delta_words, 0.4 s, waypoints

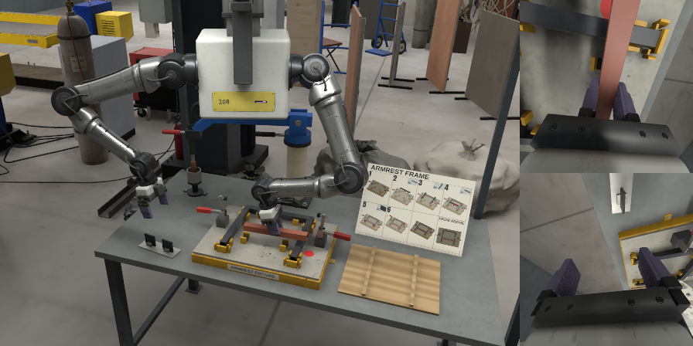R -375 919 1484, 19 98 -8, 41 0 91, 94. L 65 1019 1495, 28 96 -9, -33 1 -94, 25. Base. Camera 1157, 0 46 89, 100 0 0

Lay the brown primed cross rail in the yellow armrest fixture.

R right 0 L left 38 down 11 away 23 ccw 1 close 25 B500500500
